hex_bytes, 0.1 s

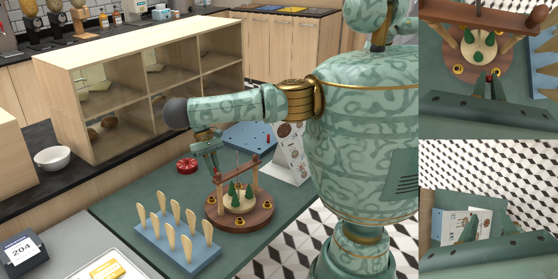R 627 506 1428, -1 92 40, 91 17 -37, 46. L -32 723 1084, 23 88 -41, -86 -1 -51, 12. Base. Camera 853, -3 48 88, 100 7 0

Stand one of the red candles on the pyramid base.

80080080080080080095882986886D7CF82086BFF8800800800
